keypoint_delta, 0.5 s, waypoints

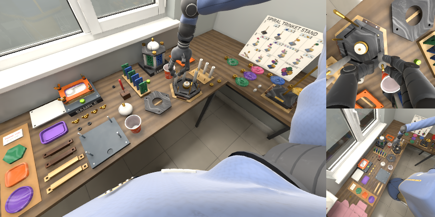R 87 527 623, -8 100 1, -100 -8 2, 6, tips 0 -15 176, 15 13 178, -15 15 178. Base. Camera 648, 0 83 56, 100 0 0

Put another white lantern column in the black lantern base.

R500500500506500500492499501t500496500i500504500m500505500 B500500500
